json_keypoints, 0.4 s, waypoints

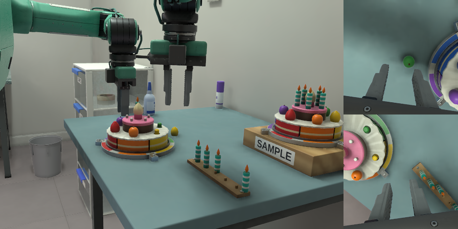R 489 -226 132, 0 1 -100, 90 -43 0, 27. L 422 16 60, 0 0 -100, 0 -100 0, 37. Camera 248 -854 260, 33 91 -23, 94 -34 3
{"right": {"points": [488.6, -227.4, 252.2, 467.3, -216.2, 132.3, 510.0, -236.8, 132.1]}, "left": {"points": [421.6, 15.1, 180.4, 421.9, -13.0, 60.3, 421.7, 44.3, 60.6]}}

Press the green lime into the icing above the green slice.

{"right": {"points": [528.3, -324.4, 218.9, 505.8, -316.9, 98.9, 550.8, -331.9, 98.9]}, "left": {"points": [423.9, -0.1, 163.5, 425.0, -29.2, 43.6, 423.8, 28.7, 43.5]}}
